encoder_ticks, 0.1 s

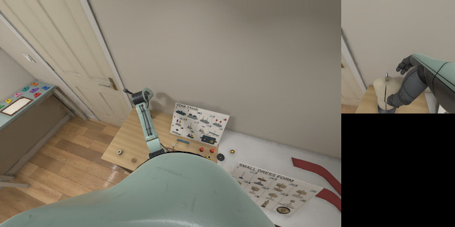R joints -33 22 99 -15 -76 59, 662 349 320, 18 45 -88, 95 -32 3, 83, tips 19 5 149, 31 107 150, 8 107 150, -13 48 80. Torso joints 773. Base. Head 12 54. Camera 101 14 983, 57 12 -81, 20 -98 0
1675,2298,3177,1881,1178,2714,83,19,5,149,31,107,150,8,107,150,-13,48,80,773,0,0,2048,2179,2666

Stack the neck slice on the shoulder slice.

1654,2243,3259,1891,1154,2698,76,19,8,149,31,104,150,8,105,150,-13,48,79,772,0,0,2048,2180,2666
